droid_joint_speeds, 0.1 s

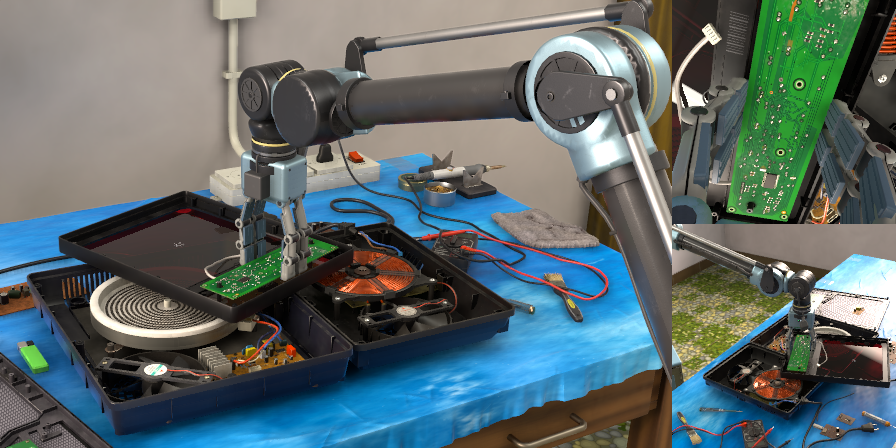R joints -42 34 106 -1 90 78, 856 531 100, 1 -1 -100, -59 -81 1, 65. Camera -644 451 772, 92 -1 -38, 1 -100 4

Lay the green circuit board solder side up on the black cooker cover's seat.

[0.00, 0.02, 0.05, 0.00, 0.00, 0.00, 0.54]
